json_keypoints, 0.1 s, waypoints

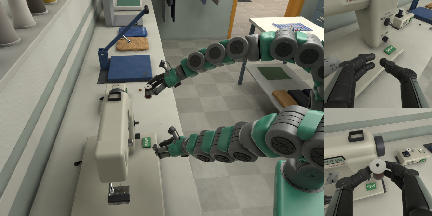R 755 -132 309, 78 23 -58, 29 -96 0, 23, tips 0 -21 145, 12 19 147, -12 20 147. L 640 25 165, 79 -24 -57, -30 -95 0, 10, tips 0 13 144, 12 -14 146, -12 -14 146. Camera 391 636 870, 29 -73 -61, -93 -37 1
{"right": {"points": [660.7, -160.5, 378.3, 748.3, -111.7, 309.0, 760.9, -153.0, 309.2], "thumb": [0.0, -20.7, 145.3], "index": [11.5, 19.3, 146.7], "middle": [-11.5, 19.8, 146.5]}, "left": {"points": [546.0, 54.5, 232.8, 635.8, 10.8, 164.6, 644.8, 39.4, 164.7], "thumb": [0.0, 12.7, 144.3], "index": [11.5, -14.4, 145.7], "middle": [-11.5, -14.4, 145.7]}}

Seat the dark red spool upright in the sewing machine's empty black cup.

{"right": {"points": [661.9, -129.4, 429.6, 748.1, -80.0, 360.8, 758.6, -106.4, 360.9], "thumb": [0.0, -9.2, 141.3], "index": [11.5, 10.8, 144.3], "middle": [-11.5, 11.5, 144.2]}, "left": {"points": [557.8, 6.9, 227.1, 646.5, -41.3, 160.0, 657.4, -9.7, 160.1], "thumb": [0.0, 16.5, 144.9], "index": [11.5, -14.8, 146.4], "middle": [-11.5, -14.8, 146.4]}}
